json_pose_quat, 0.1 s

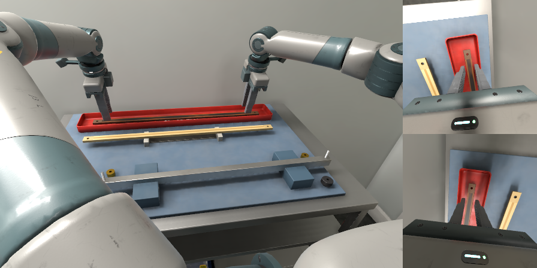R 805 -32 56, 20 1 -98, -98 -7 -20, 29. L 766 477 56, 20 2 -98, 98 7 20, 29. Base. Camera 35 223 479, 81 -9 -58, -8 -100 3
{"right": {"position": [0.805, -0.032, 0.056], "rotation": [0.072, -0.729, 0.677, -0.068], "gripper": 0.029}, "left": {"position": [0.766, 0.477, 0.056], "rotation": [0.069, 0.678, 0.728, 0.075], "gripper": 0.029}, "base": [0.000, 0.000, 0.000]}

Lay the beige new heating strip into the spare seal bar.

{"right": {"position": [0.768, -0.035, 0.078], "rotation": [0.050, -0.731, 0.679, -0.047]}, "left": {"position": [0.728, 0.474, 0.078], "rotation": [0.048, 0.679, 0.730, 0.049]}}
